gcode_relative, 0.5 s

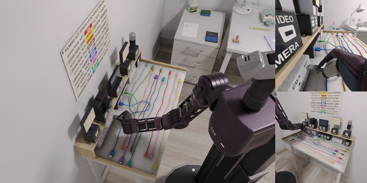R 377 -475 824, 43 -48 -77, -77 -64 -2, 0, tips 10 33 104, 14 46 105, 6 37 53, -8 36 47, -17 32 45. Base. Camera 555 289 2048, -22 -58 -78, -93 36 0

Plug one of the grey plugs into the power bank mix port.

G91 G1 X1.6 Y-3.2 Z-1.4 A1.2 B-0.9 C-2.6 S0.0
